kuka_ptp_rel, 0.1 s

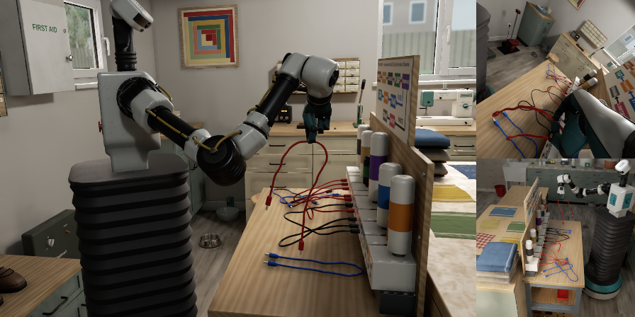R joints 39 54 104 95 -107 -34, 441 -361 381, 1 2 -100, 40 92 2, 0, tips 17 37 106, 19 51 108, 7 45 62, -10 43 56, -22 41 51. Torso joints 425. Base. Camera -94 -1322 593, 31 92 -22, 94 -33 -4

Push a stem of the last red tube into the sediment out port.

PTP_REL {A1 0.34, A2 -2.30, A3 1.94, A4 0.02, A5 -0.09, A6 1.31}
GRIP(0.4)
